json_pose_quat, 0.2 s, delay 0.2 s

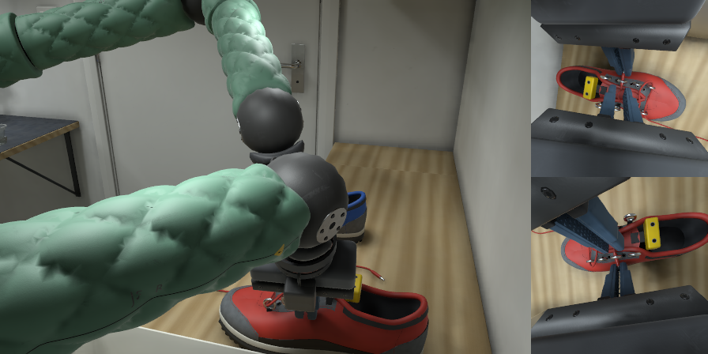R 836 -138 94, 2 42 -91, 100 -3 0, 4. L 834 -93 113, 28 -32 -90, -94 11 -33, 14. Base. Camera 862 -610 467, -15 91 -38, 99 15 -1
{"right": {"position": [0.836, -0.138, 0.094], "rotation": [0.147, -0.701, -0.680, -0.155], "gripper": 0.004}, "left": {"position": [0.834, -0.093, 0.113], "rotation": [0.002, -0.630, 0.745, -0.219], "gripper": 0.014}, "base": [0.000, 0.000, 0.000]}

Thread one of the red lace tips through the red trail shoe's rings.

{"right": {"position": [0.834, -0.146, 0.097], "rotation": [0.097, -0.726, -0.671, -0.110], "gripper": 0.000}, "left": {"position": [0.860, -0.094, 0.135], "rotation": [-0.067, -0.647, 0.741, -0.166]}}
